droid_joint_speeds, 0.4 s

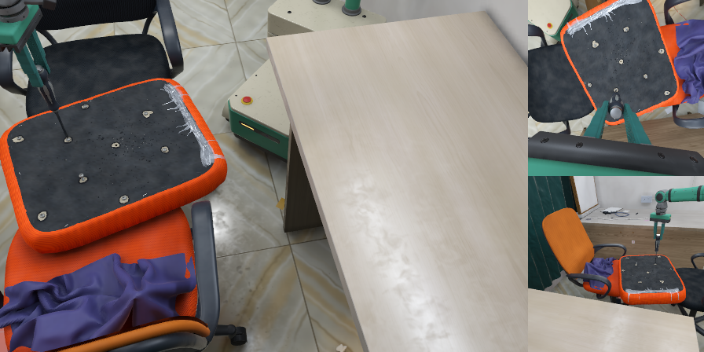R joints 39 84 -95 56 88 -82 -100, 797 -163 865, 0 0 -100, 89 46 0, 35. Camera 1284 775 1684, -51 -33 -79, -55 83 1

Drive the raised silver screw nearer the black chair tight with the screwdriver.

[0.00, -0.01, -0.01, 0.00, -0.01, 0.02, -1.36, 0.80]
